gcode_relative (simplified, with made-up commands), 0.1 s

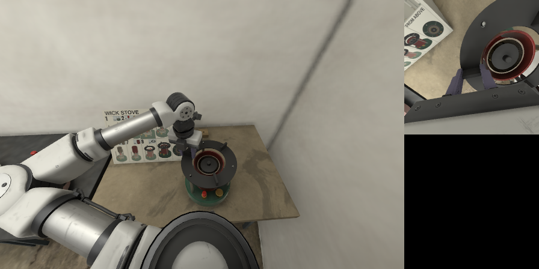R 577 42 224, 0 -2 -100, -33 -94 2, 38. Base. Camera 251 -3 666, 70 -3 -71, -4 -100 0

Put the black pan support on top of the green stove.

G91 G1 X-0.8 Y0.7 Z-2.3 A0.0 B0.0 C0.0 S0.0
